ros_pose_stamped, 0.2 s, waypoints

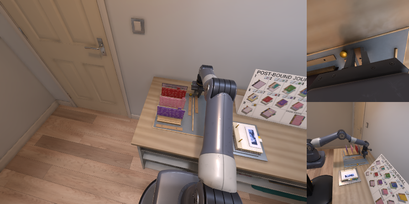R 721 3 20, 1 0 -100, 4 -100 0, 19. Base. Camera 17 171 731, 62 14 -77, 22 -97 0
pose: {position: {x: 0.7211, y: 0.0034, z: 0.0202}, orientation: {x: 1.000, y: 0.018, z: 0.003, w: 0.001}}
gripper: {position: 0.0195}
base: {forward: 0.0000, left: 0.0000, turn_left: 0.000}

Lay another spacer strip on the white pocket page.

pose: {position: {x: 0.7211, y: 0.0032, z: 0.0202}, orientation: {x: 1.000, y: 0.018, z: 0.004, w: 0.001}}
gripper: {position: 0.0000}
base: {forward: 0.0000, left: -0.0001, turn_left: 0.000}
